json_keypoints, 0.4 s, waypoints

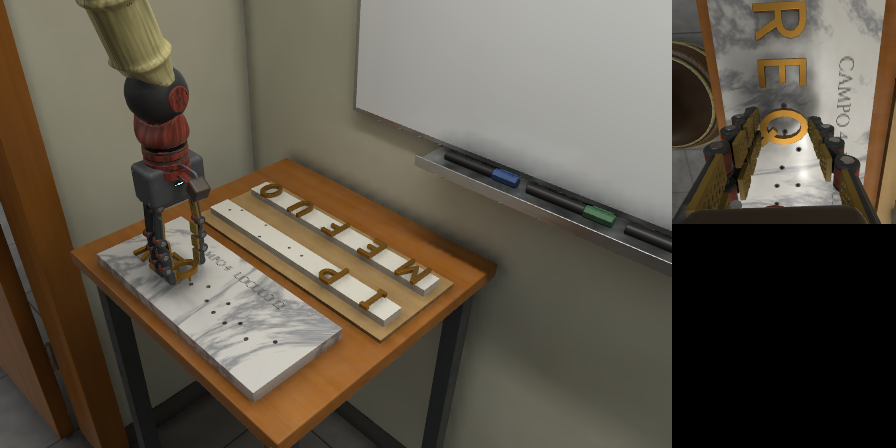R 552 -21 60, -1 0 -100, 96 -27 -1, 49. Camera 16 -576 633, 73 38 -56, 48 -88 2
{"arm": {"points": [552.9, -20.2, 180.5, 518.8, -11.4, 60.8, 585.0, -29.6, 60.2]}}

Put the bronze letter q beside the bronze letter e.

{"arm": {"points": [553.2, -21.2, 170.5, 525.6, -14.3, 50.7, 578.8, -28.9, 50.3]}}
